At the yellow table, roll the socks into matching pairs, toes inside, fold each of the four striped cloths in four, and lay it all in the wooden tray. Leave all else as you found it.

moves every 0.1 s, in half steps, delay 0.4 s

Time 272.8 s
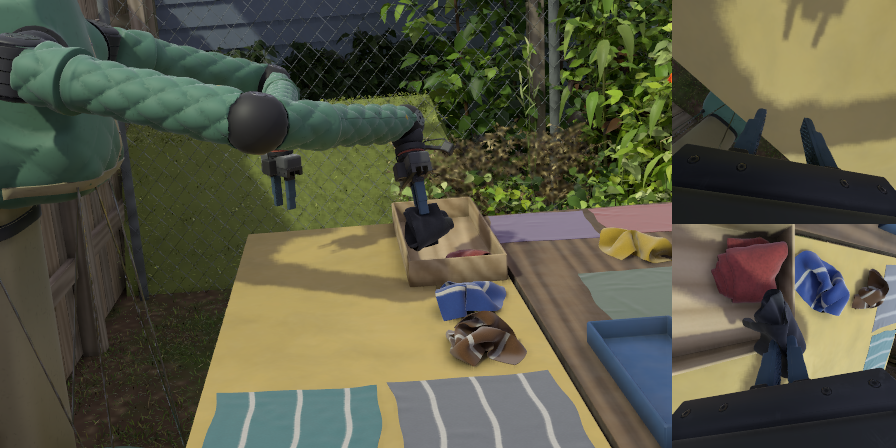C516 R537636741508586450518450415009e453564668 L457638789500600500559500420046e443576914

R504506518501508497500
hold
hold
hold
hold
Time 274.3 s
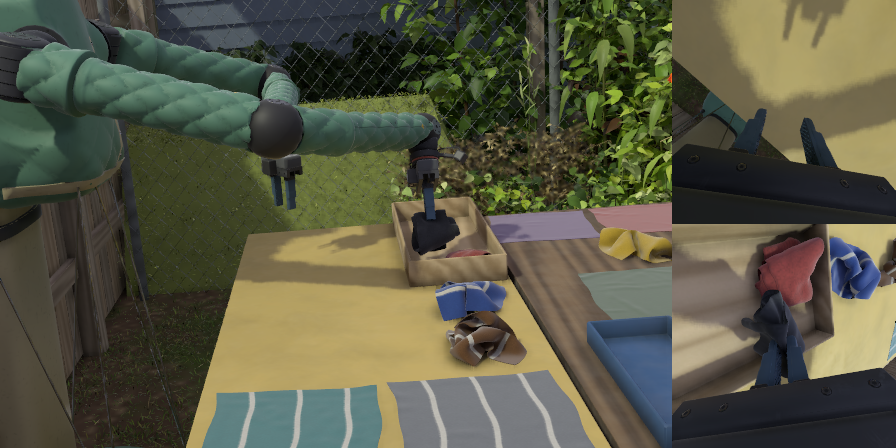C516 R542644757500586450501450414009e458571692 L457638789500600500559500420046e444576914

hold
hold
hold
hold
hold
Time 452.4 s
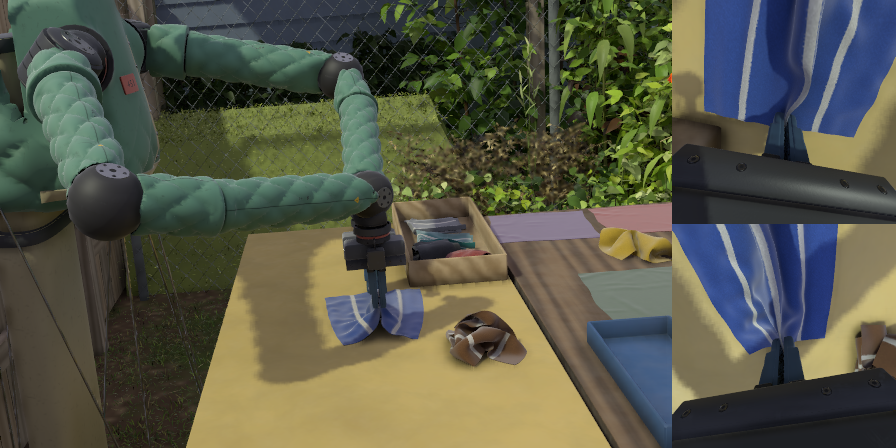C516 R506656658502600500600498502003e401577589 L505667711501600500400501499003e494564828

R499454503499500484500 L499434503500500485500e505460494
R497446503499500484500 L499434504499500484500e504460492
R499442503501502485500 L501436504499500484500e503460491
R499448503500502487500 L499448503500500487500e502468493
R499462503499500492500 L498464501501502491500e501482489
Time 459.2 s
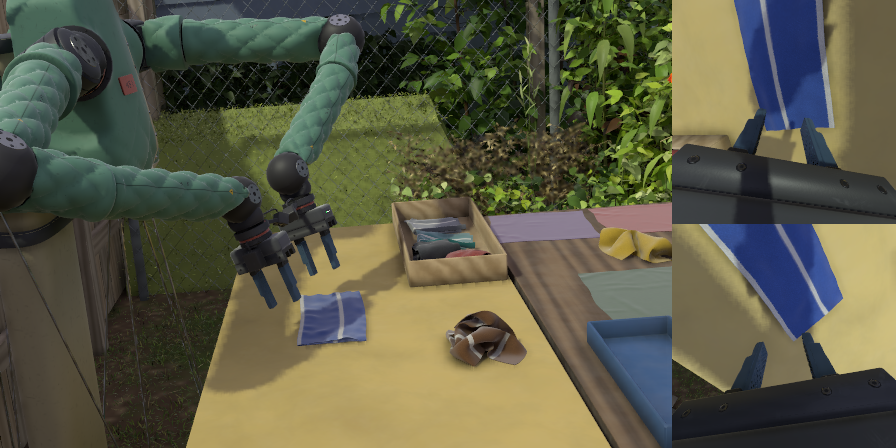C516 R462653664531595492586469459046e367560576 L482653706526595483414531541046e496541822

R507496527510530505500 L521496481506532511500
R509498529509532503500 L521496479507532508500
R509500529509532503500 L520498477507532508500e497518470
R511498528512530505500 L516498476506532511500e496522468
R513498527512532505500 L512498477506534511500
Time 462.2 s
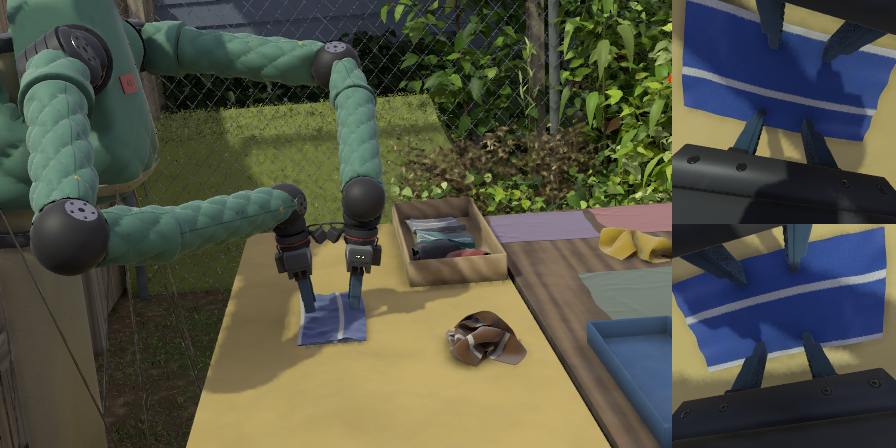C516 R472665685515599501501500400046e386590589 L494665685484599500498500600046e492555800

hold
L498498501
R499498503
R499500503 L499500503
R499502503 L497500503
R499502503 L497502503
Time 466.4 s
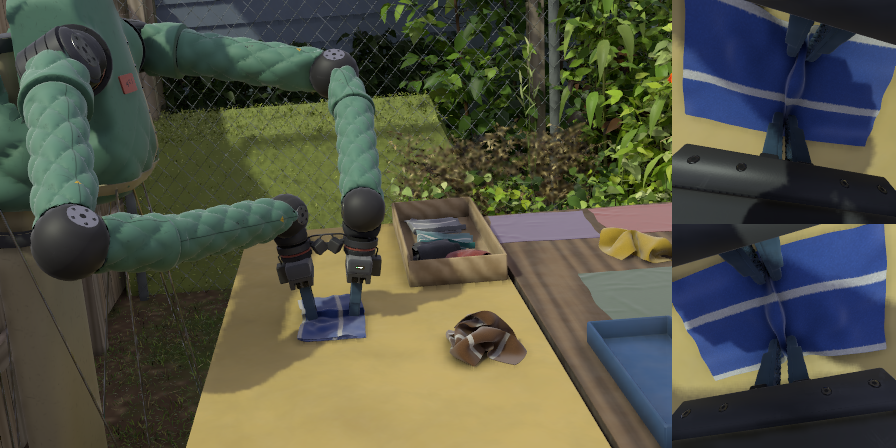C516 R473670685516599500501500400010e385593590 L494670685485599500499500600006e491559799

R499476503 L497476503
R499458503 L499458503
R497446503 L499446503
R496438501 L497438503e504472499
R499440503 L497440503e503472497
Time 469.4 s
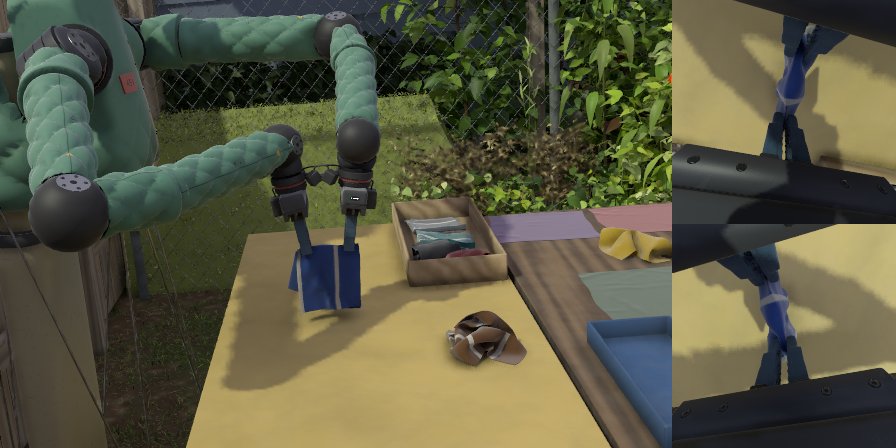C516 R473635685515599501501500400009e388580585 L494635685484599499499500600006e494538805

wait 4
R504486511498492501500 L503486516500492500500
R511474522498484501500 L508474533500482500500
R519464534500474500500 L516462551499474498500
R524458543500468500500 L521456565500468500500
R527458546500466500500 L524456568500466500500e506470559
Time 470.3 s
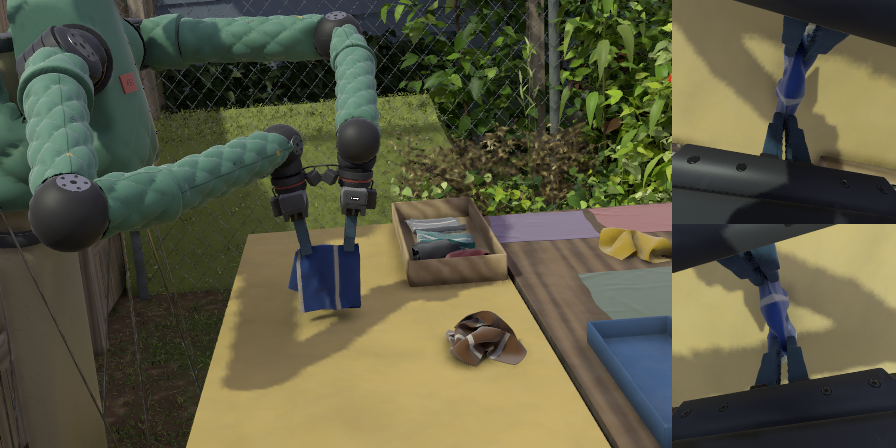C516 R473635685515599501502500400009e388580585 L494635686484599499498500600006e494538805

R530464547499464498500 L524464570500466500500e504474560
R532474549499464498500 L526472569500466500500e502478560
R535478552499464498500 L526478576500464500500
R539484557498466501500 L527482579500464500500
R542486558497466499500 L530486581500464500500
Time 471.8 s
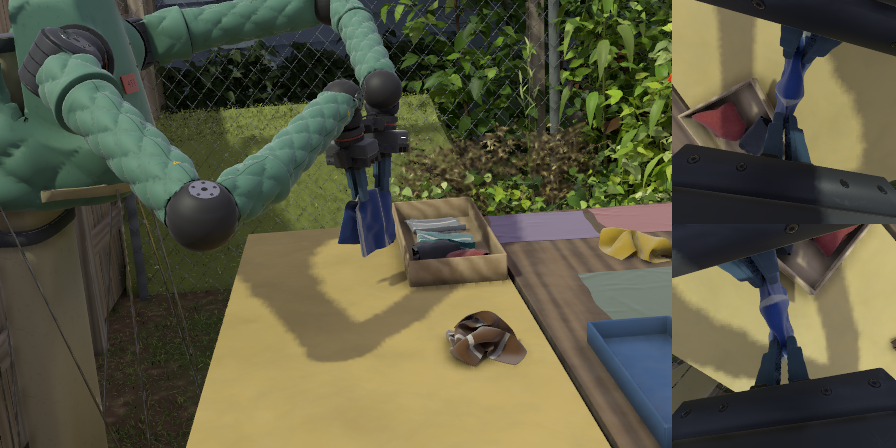C516 R502620724511599510578498438010e432592613 L514620740493599486422503562005e492520863

R557496574499474496500 L539496582499474496500
R557498574499474496500 L541498582499474496500e479508553
R560498575500476494500 L543496581499474496500e479504547
R561496573500476494500 L543496575501474496500
R564496570499474496500e556484577 L546496571501474496500
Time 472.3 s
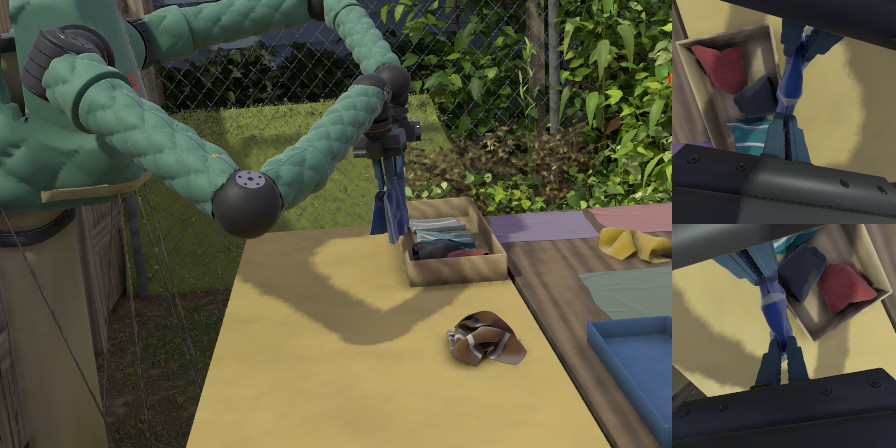C516 R519620744510599512593495464009e449593630 L526620763500599484407506536005e485518882

R567496565499476496500 L549496568499476496500
R569498560500480494500 L555498562498478494500
R570502555499484492500 L558500557499482492500
R577502551501486489500 L565502553501486491500e501512502
R583506549501488489500 L573506550501490491500e505520496
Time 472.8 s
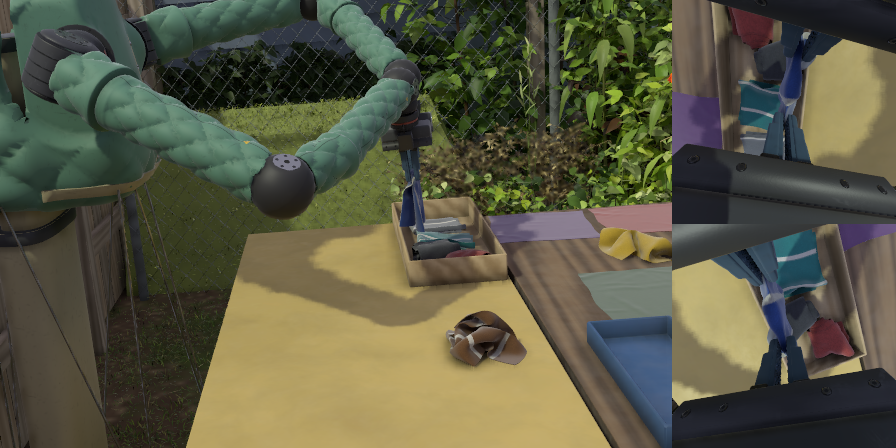C516 R535620764510599514599492487009e463591648 L538619784507598484401509513005e478517896

R584512540501490489500 L578512540501490491500e512526486
R581516531501492489500 L575518533499490490500e518532477
R573530519500496487500 L571528517500494487500e523534467
R568542508500498487500 L566538508500496485500e525540465
R548540499500500487500 L549540501500498487500
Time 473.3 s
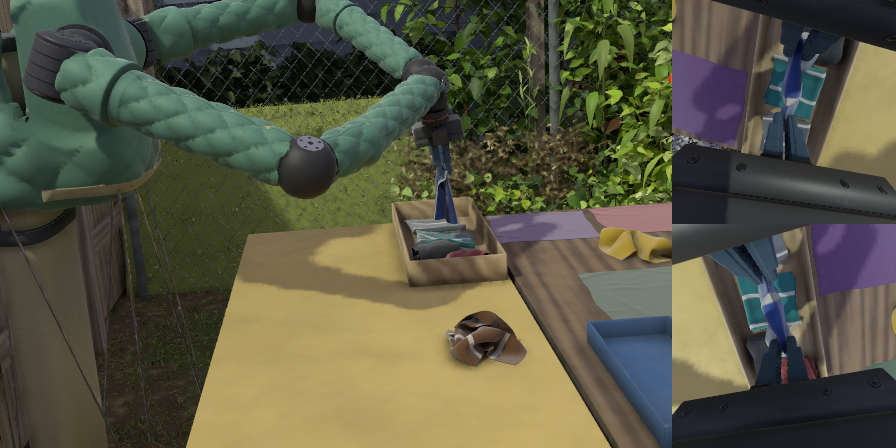C516 R556622779515598515599485501009e473587666 L555621799515598485401516500005e475519902

R532534496501500491500 L534534500501500491500
R513520496 L516518497
R503506497501500497500
hold
L496496499499500498500
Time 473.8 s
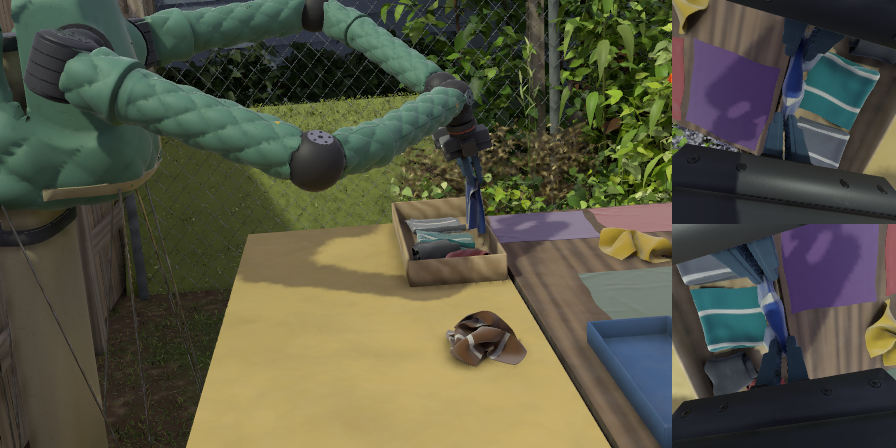C516 R573630783522596516597477505009e477586678 L571630804524596485403524495005e478525898

hold
hold
hold
hold
hold
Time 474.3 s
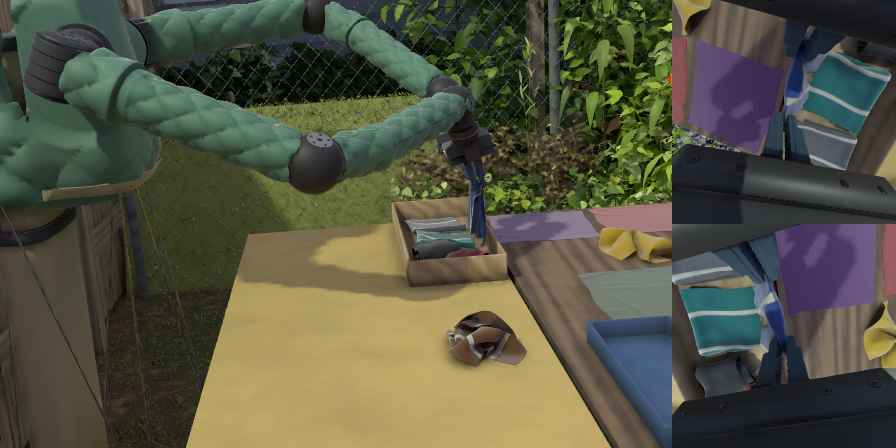C516 R575633783525596517597474505009e477588678 L573632804527595485404526496005e479527897

R496496495 L497494497
L496494495
R498496494
hold
hold
hold
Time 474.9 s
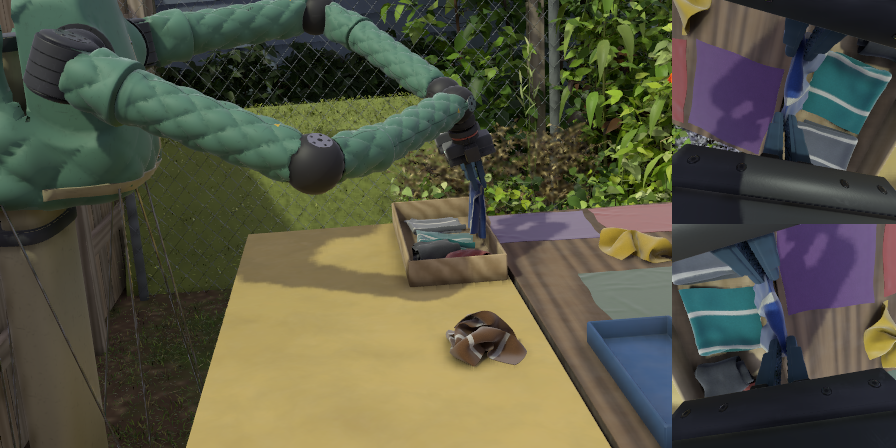C516 R575633782525596517597474505009e477588678 L574632803527595485404526496005e479527897

L497498499
R496504499499500498500 L496508499
R494514502501500496500 L496520499501498496500
R488522502500500494500 L491526499500498494500
R481520500499502492500 L483524499500500494500e507522489
R466516498500500494500 L466518500500500494500e505512494
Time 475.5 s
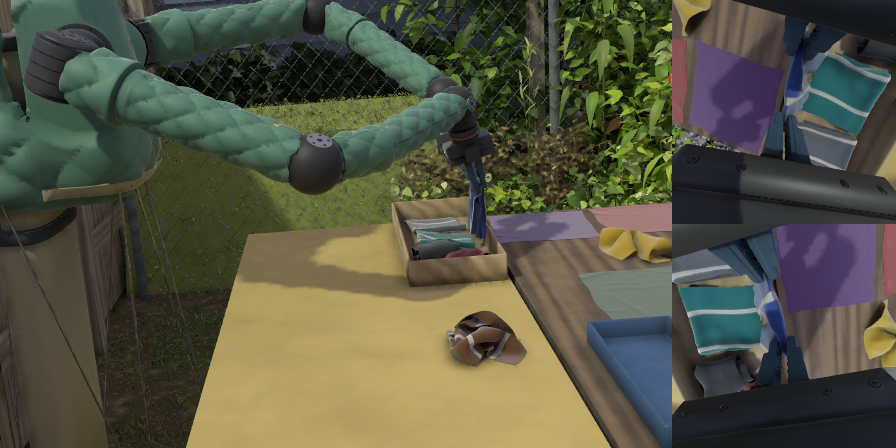C516 R575633782524596517597474505009e477588678 L574632803527595485404526496005e479527896

R451512499502500493500 L451512499500500494500
R449510499 L449510497500500494500
R451516499501500496500 L451514499501500496500
R456520499500500494500 L456518499501502496500
R458522499500502494500 L460522498500502494500
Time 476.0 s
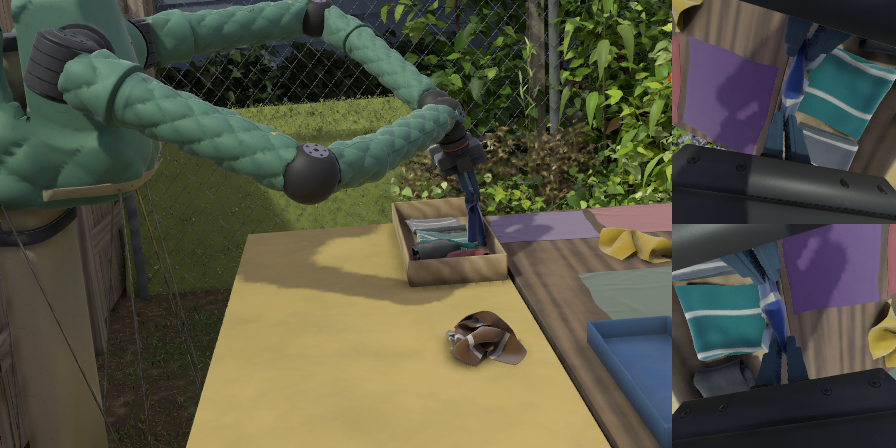C516 R571639783529594516595470504009e474592675 L570639803531594486405530495005e479529897

R458526499501502496500 L459526496500500494500e503522497
R461526498501500496500 L459526496500500494500e501520497
R462526499500500494500e489522491 L460526498500502494500e501522497
R460530500500500494500 L462530499500502494500
R466524498500502494500 L466526500500500494500
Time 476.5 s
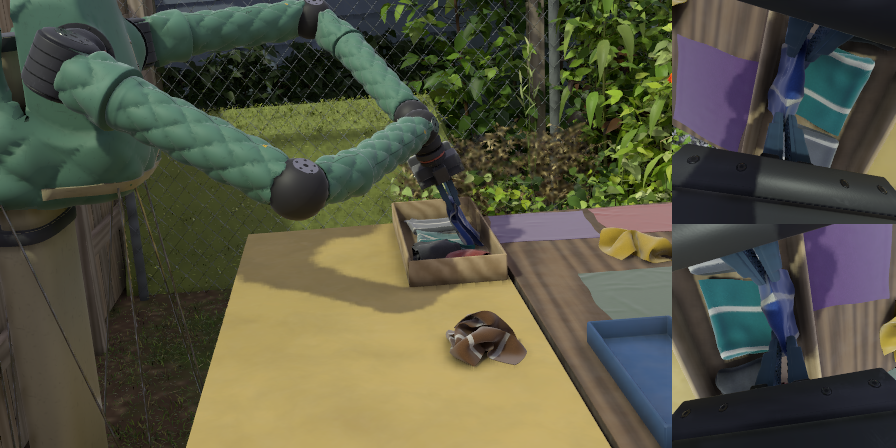C516 R559643783535592517593464503009e469597668 L558643803536592486407535496005e476530903

R466534498500502494500 L466532500502500493500
R468534498 L466534498
R470534499501500496500 L470532497501500496500
R477528499 L476528497
R483516499 L485518499
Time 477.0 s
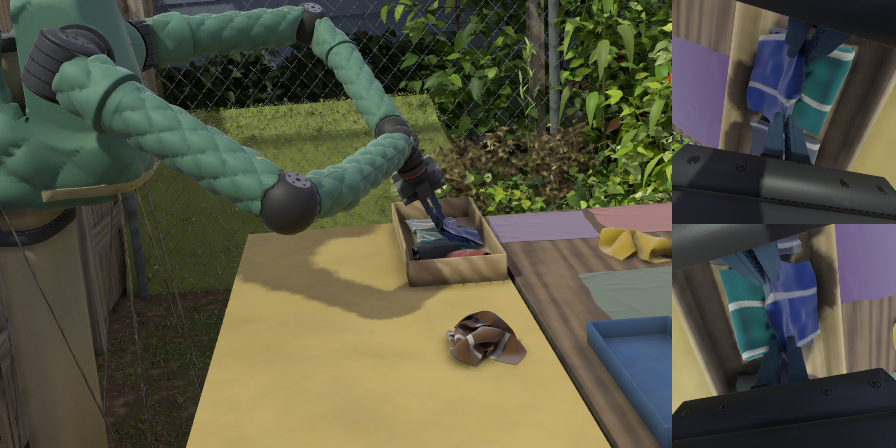C516 R549652782540590516591459502009e464603664 L548652803541590485409541497005e474535905

R491506499 L491508499
hold
R497498499
hold
hold
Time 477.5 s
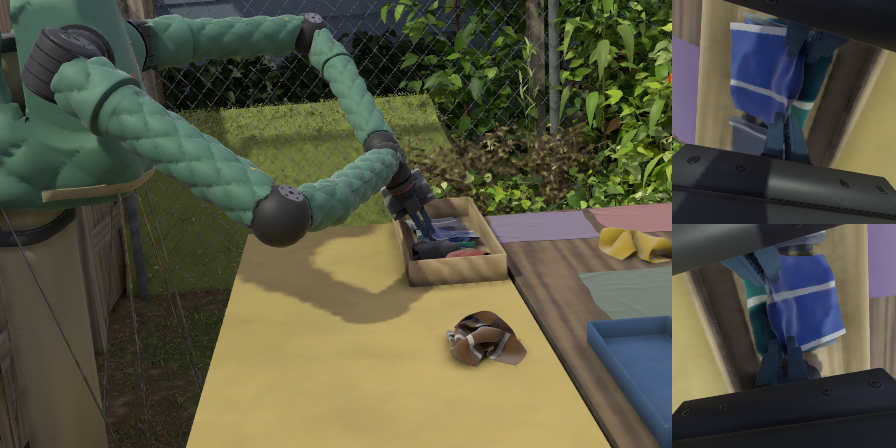C516 R543660782543589517590456502009e460608662 L543660803543589486410543497005e473541907

hold
hold
L498498501
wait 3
R493500498 L491502499
R487504498 L487506498
R489504497
L495498497
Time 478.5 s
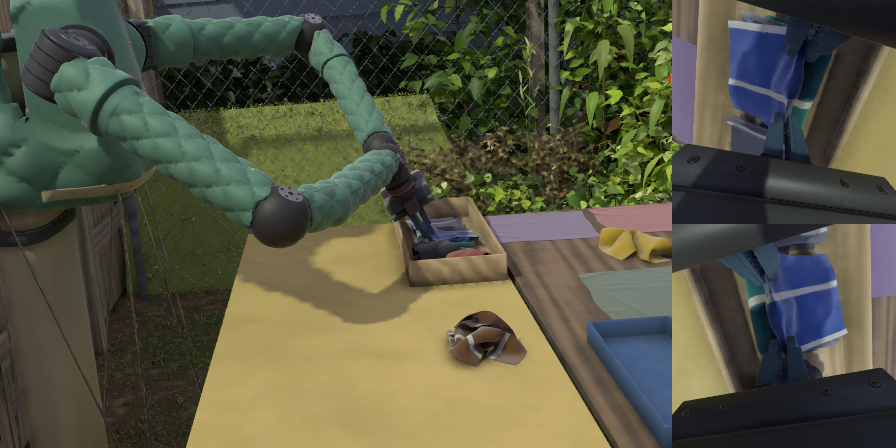C516 R543660782543589517590456502009e460608662 L542660803543589486410543497005e473542907

hold
R497498499
hold
hold
R496492499499500498515 L494492500500500500515
R491486499 L492486501e506492492
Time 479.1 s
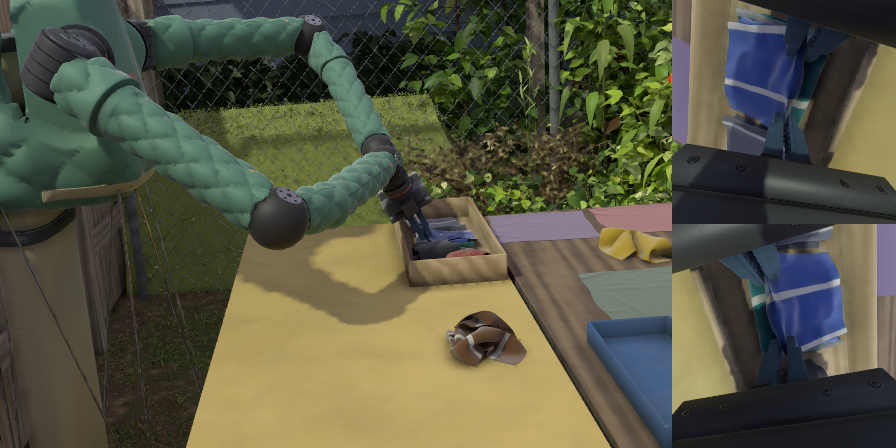C516 R542661782543589517590456502009e459609661 L541661803543589486410543497005e473543907

R489480497500500500500 L487480500
R487476498 L485476499
R485474500 L485476499
R487474500 L489474497
R489478499 L491478497
R491484499 L492484496
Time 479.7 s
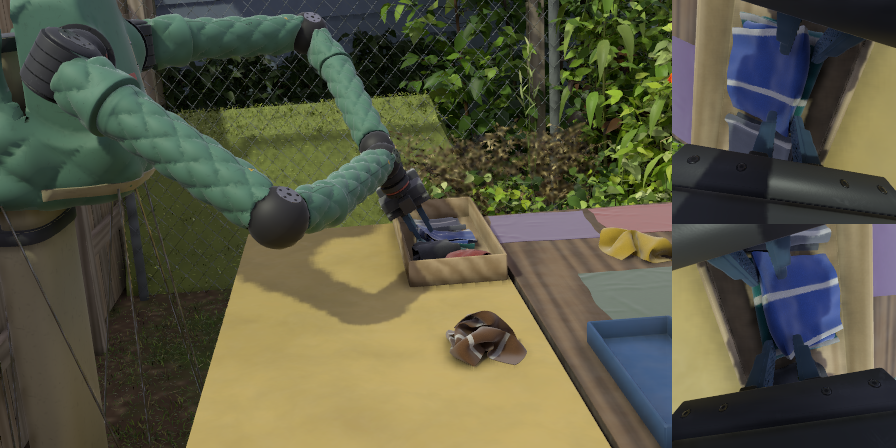C516 R540659782543589516590456502024e459608660 L540659803543589486410543497020e472541908

hold
hold
hold
hold
hold
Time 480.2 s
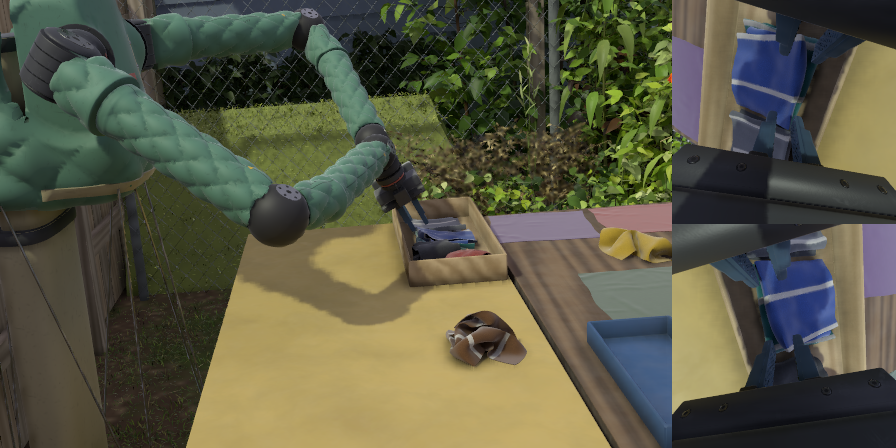C516 R538654782543589516590456502024e459607659 L537654803543589486410543497020e471539910

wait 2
R490478495499500504500 L488478502501500502500
R481460492498500507500 L480458502502500506500
R477448488499500509500e506490500 L474448504503500510500e500462500
R475454489499500509500e511480496 L476454503503500510500e501464496
R484468490 L484468501
R494486495499502503500
L498498501501500502500
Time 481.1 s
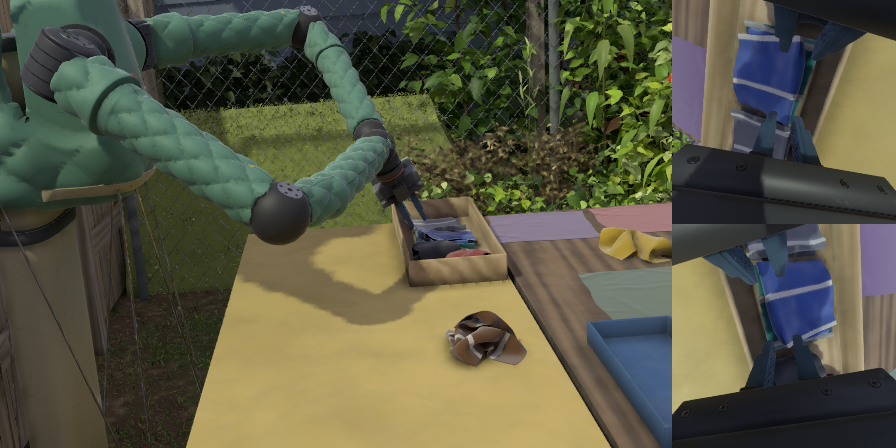C516 R536650782541590516591458502024e460605658 L536650803542590486409542497020e470536911

hold
hold
L497496497 B500499500
B500493500
B500480500
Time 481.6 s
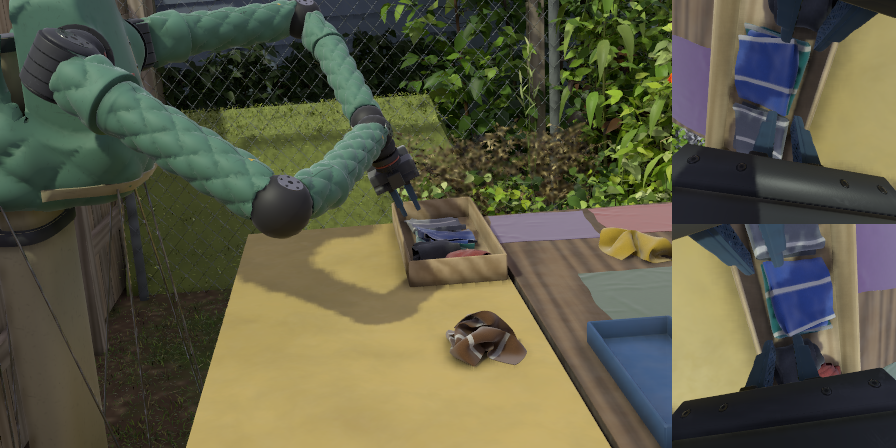C516 R533644780537592514593463502024e462602657 L532644804537592487407537498020e469530912

B500467501
B500455501
B501447502
B501442502
B500442500
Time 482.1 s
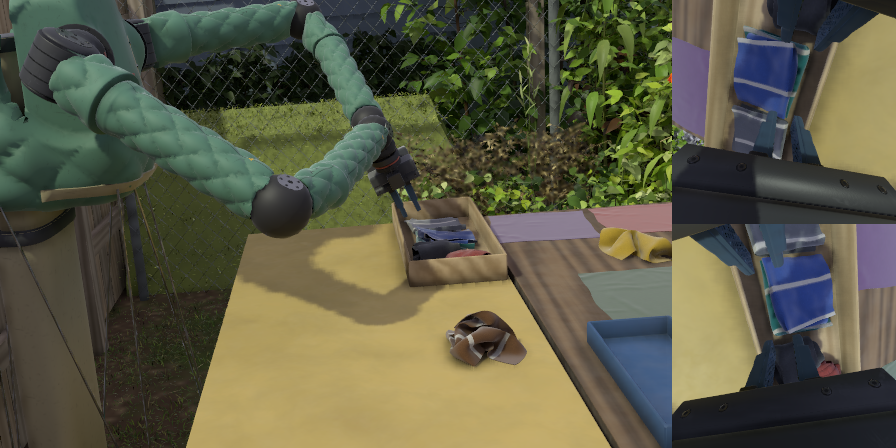C516 R533644778537592514593463502024e461602653 L532645801537592487407537497020e469530908

B500447500
B500457500
B499467499
B499481499
hold
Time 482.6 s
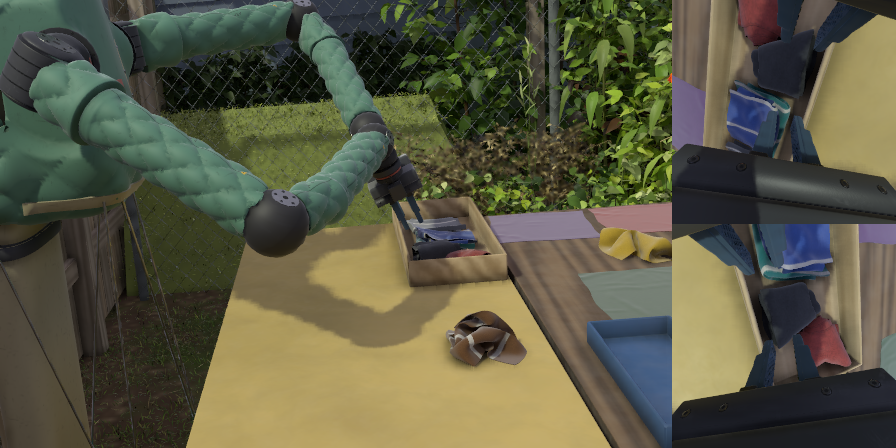C516 R532644749537592515593463502024e460602626 L531644773537592488407537497020e468530881

hold
hold
hold
hold
hold
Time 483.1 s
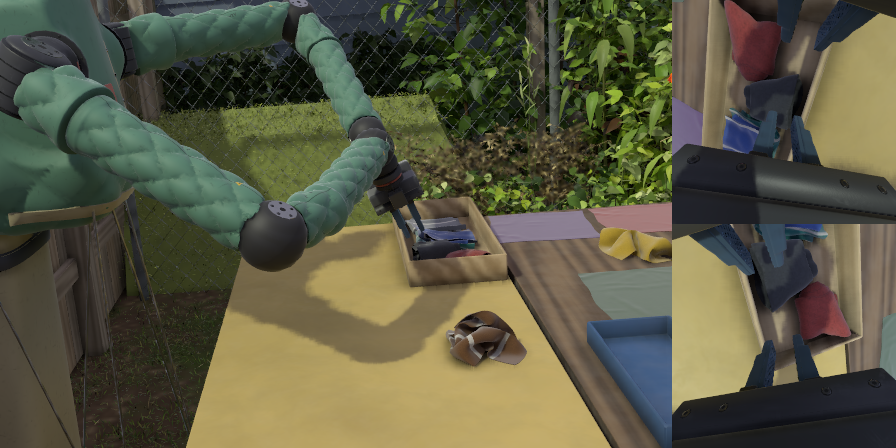C516 R531644735537592515593463502024e460602613 L530644759537592488407537497020e466530868

R495490477499508503514 L497490482501500502518
R493484458498516507500 L496486468502500506500
R490480436497524509500 L496480449505500509500
R489478419497528511500 L497476436506502511500
R488478409496532514500 L496474426506502511500e545486423
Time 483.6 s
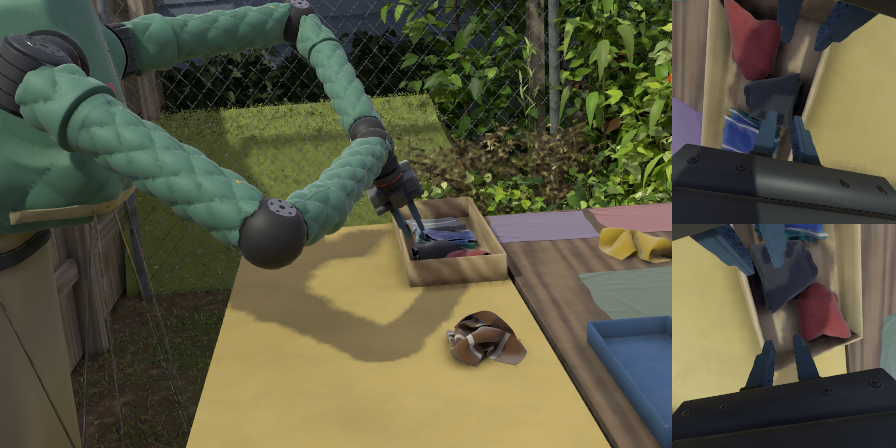C516 R531644736537592515593463502024e460602612 L530644759537592487407537497020e467530867

R489478411496532514500 L496478428506500511500e542488426
R490482413496532514500 L498482427505500511500e542496420
R491484413496532514500 L498484427504500513500e539500423
R489490411494532514500 L498488427504502513500e536504422
R491490411496532514500 L500488427504502511500
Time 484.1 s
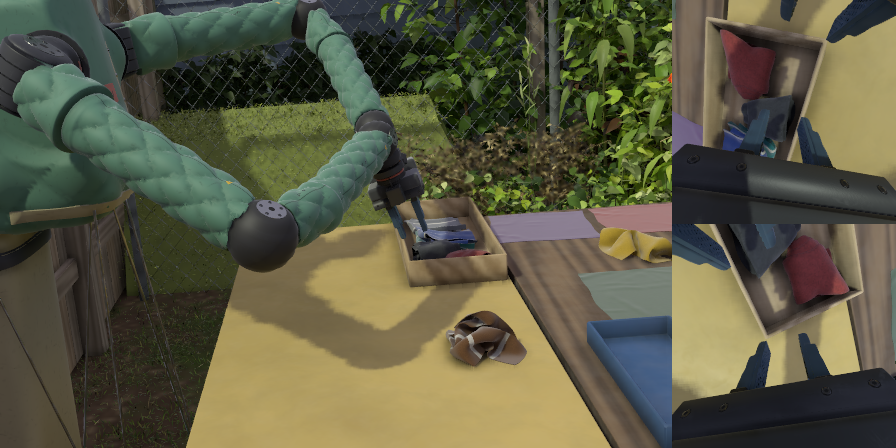C516 R530640722532595506594469486038e456601604 L530641749531595490405531499038e474526856

R491496411499532511500 L498494425505502509500
R493496406502532508500 L499496423505504509500
R492498406504532507500e465494454 L499498423502506508500e529520418
R493500406504534507500e463494455 L499500423502506508500e524520417
R494502408506534505500e462496459 L501498422502506506500e522524418
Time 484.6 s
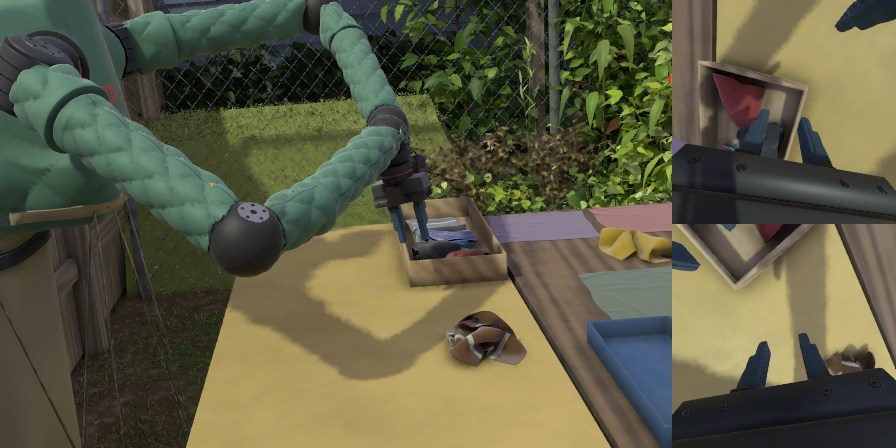C516 R528637698520598495589480460038e451598593 L531637729520598494402520501038e483524837

R496504407506534505500 L503500422502506506500e521532414
R495508405506534506500 L505502421502506508500e517532415
R497508404506536505500 L502506420502506508500e516534409
R499510404506534505500 L504506419502506508500e512536410
R499512402506534505500 L505506417502506506500e510540405
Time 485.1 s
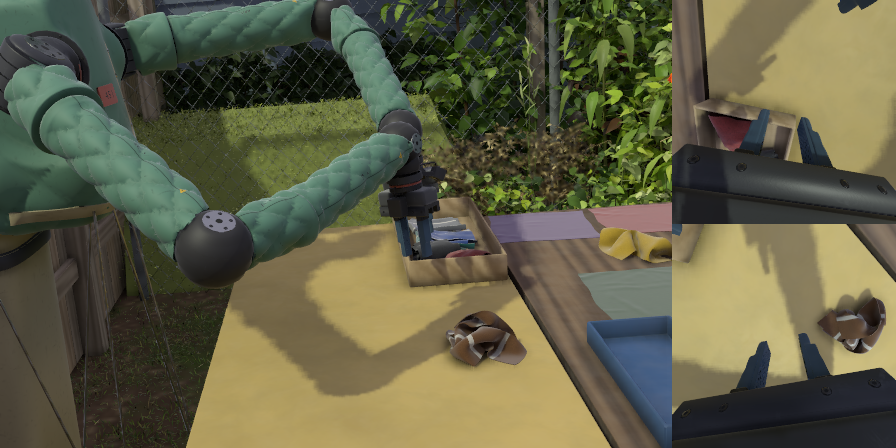C516 R527638671510599494572489432038e439597579 L531637707511599497401512506038e490527817

R499514402506534505500 L505510417504506505500e505544404
R498516408506532505500 L505510421502504506500e503546403
R498514427504526505500 L503510436502504506500e499538416
R499508450501518504500 L501506458e499532435
R499502477500510500500 L500500479500502500500
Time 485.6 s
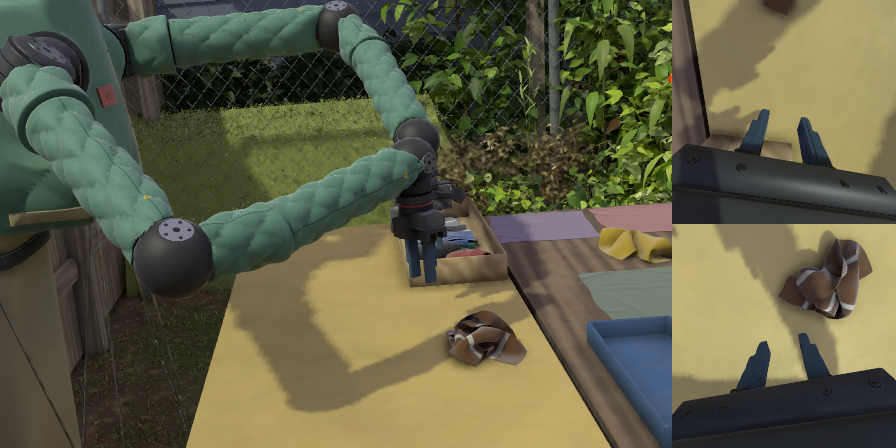C516 R527641645503600498548496412038e426595567 L533639685504600499401504511038e494532796

hold
hold
R499494503500500500500
R500496500500498500497
R503496497500492500500
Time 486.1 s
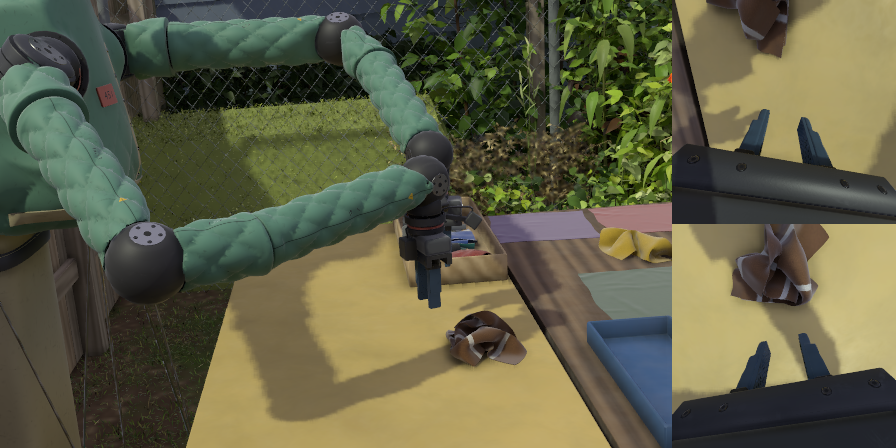C516 R527645628500600501529501404038e419594561 L535642670500600501401500514038e494538781

R507496496500484500500
R512496492500474500500
R518496490500466500500
R519494488500462500500
R520494490500462500500
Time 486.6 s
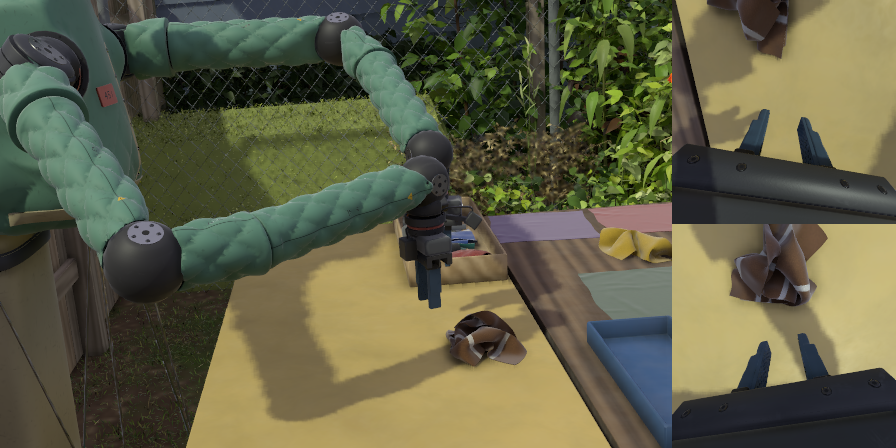C516 R528645627500600500531500405035e419594561 L535642669500600500401500515038e494538780

R518494490499464498500
R518496490499464498500
R518496490500462500500
R520496492498462501500
R521494493497462499500
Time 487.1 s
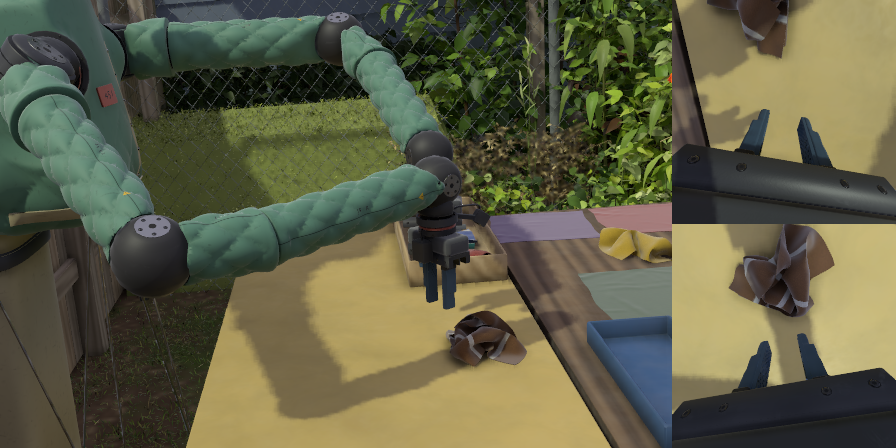C516 R532645624500600501557501418035e422591561 L535642670500600500401500515038e494537780

R519496494499462498500
R517496495500464500500
R517496495500464500500
R520494496500464500500
R520496496499464498500
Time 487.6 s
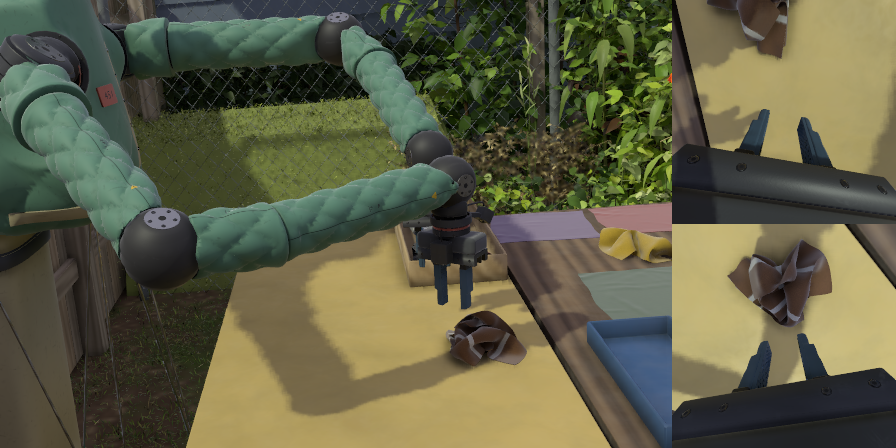C516 R538644621500600500581500442035e425589563 L535642670500600500401500515038e494537780

R520496498499464498500
R521496500500462500500e531492520
R521496502500462500500
R521498500500464500500
R521500500499464498500
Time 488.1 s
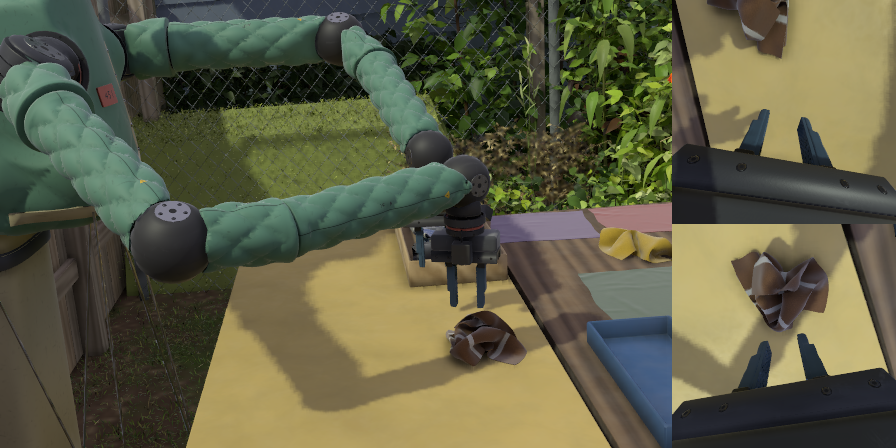C516 R544644620500600500596500472035e429588564 L535642670500600500401500515038e494537780

R523502499499464498500
R521502500500462500500
R521504500500464500500
R521504502499462498500
R521506500499464498500
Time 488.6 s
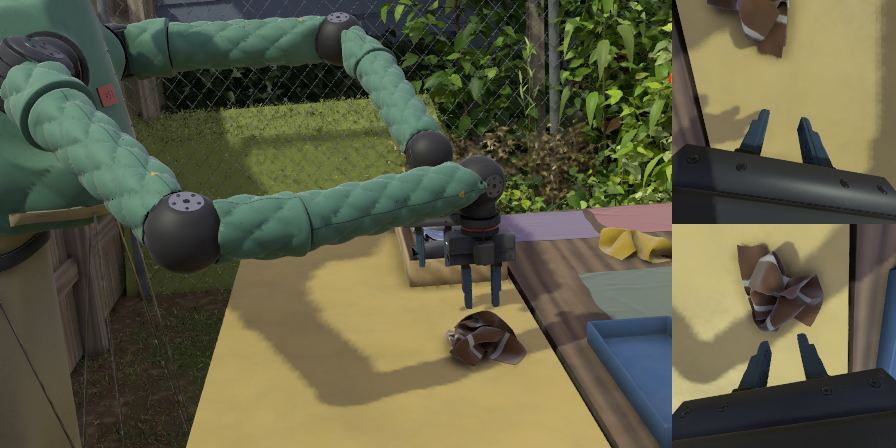C516 R550645619500600500600500506035e434585567 L535642670500600500401500515038e494537780

R519506500500462500500
R519508500500462500500
R517510501499462498500
R515514500499464498500
R513524502500464500500
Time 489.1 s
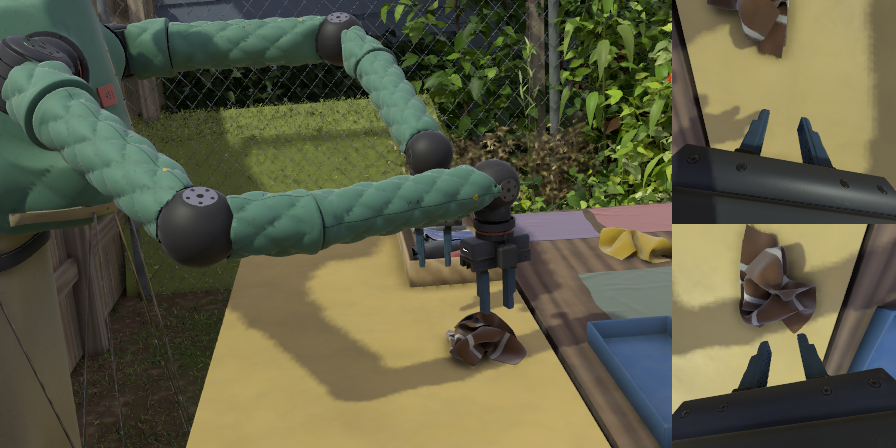C516 R556647619500600500592500539035e438584570 L535642670500600500401500515038e494537780

R511534503500466500500
R508536506499470498500
R504528505499480498500
R499514504498490501500
hold
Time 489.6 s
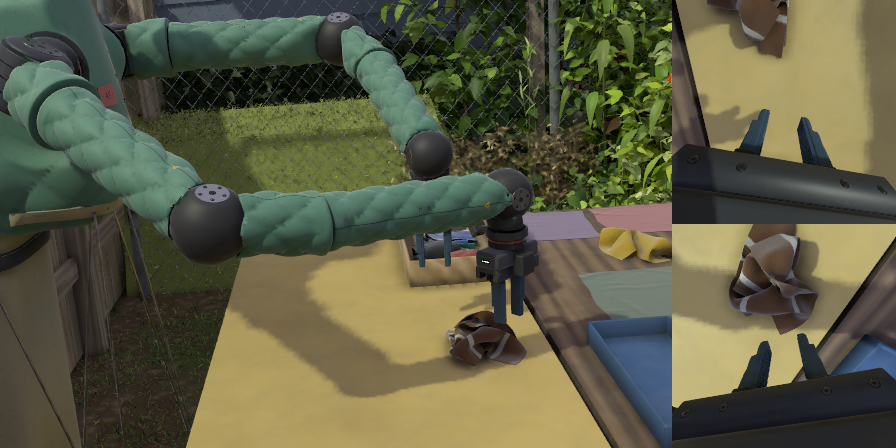C516 R561652618500600501574500567035e442585574 L535642670500600500401500515038e494537780

hold
R498496501
R498498501
R499504503e514502519
R497512505
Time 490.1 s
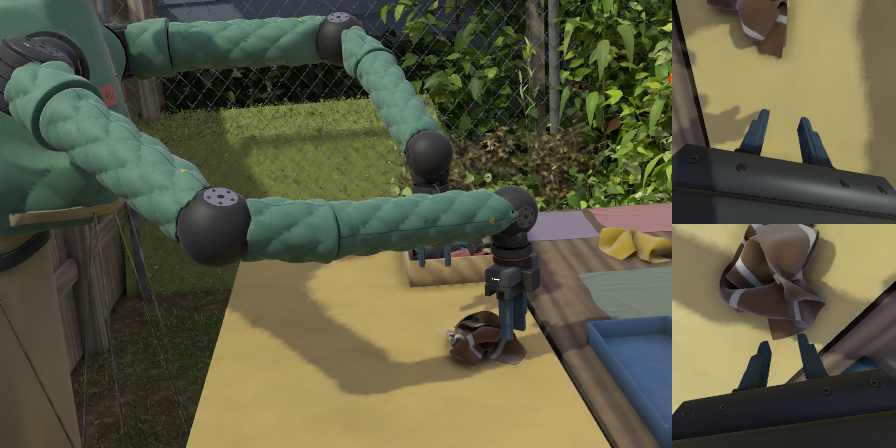C516 R562659619499600500562500578035e443587576 L535642670500600500401500515038e494537780

R498520507501502497500
R496526508
R498528507
R498528507
R498522507500502500500
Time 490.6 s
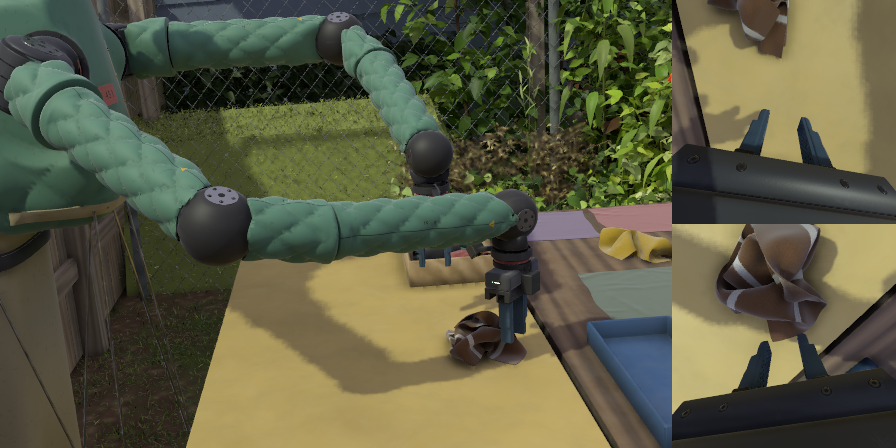C516 R562661619500600500562500578035e443586577 L535642670500600500401500515038e494537780

R497514505
hold
hold
hold
hold
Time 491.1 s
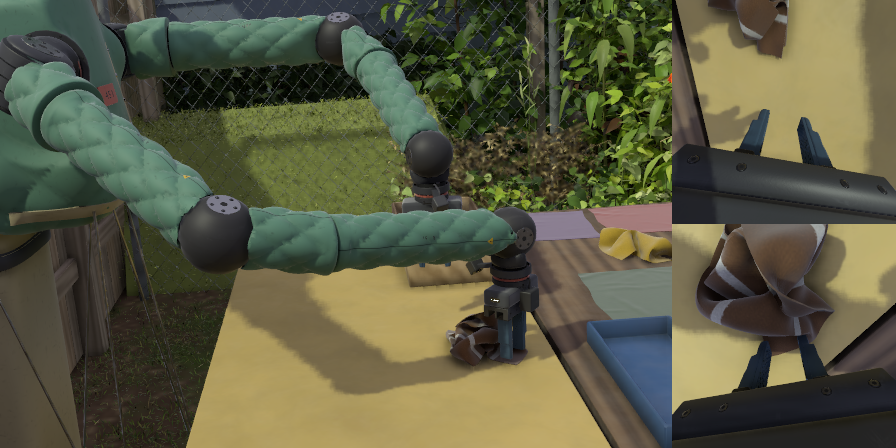C516 R562669621500600501564499577035e443590578 L535642670500600500401500515038e494537780

hold
hold
hold
R497496503
R497498503
R499502503
R499504503
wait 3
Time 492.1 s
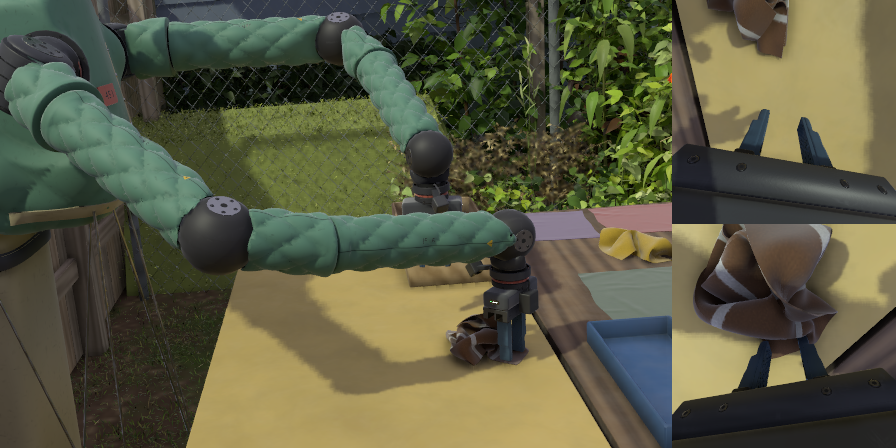C516 R562669621500600501564499577035e443591579 L535642670500600500401500515038e494537780

hold
R498500501
hold
R497502503
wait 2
R498502501500500500490
R498502501500500500490
R496502501500500500490
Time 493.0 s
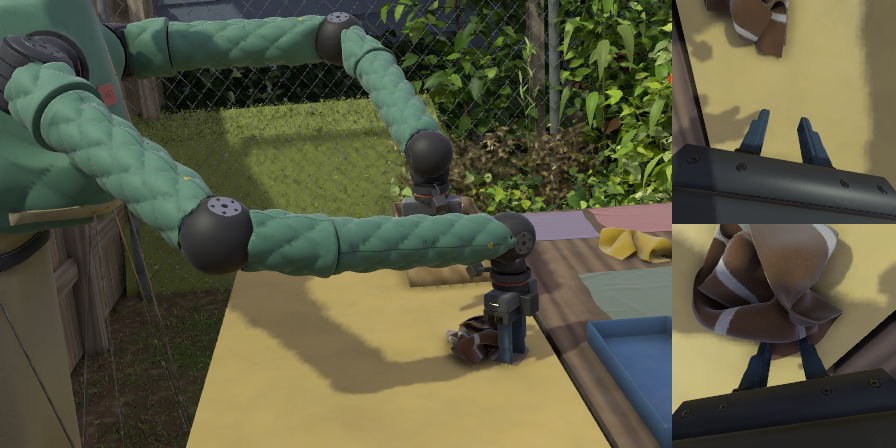C516 R562670621500600501564499577035e443591579 L535642670500600500401500515038e494537780

R497502503500500500490
R497502503500500500490
R497502503500500500492
R497502503500500500492
hold
R498502501500500500495
